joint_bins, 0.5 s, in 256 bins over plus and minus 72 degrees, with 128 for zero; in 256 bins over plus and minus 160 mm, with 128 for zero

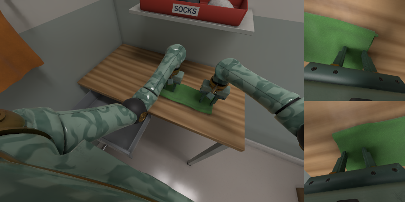R joints 82 11 -84 61 104 -101 81, 586 -71 815, 1 -1 -100, -1 100 -1, 43. L joints 54 -11 -4 66 50 -142 64, 591 135 815, 0 0 -100, 0 100 0, 43. Torso joints 275. Base. Head 26 54. Camera 156 31 1300, 52 25 -81, 44 -90 0

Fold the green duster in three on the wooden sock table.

128 127 128 128 128 128 129 81 128 127 127 128 127 128 129 82 128 128 128 128 128 128
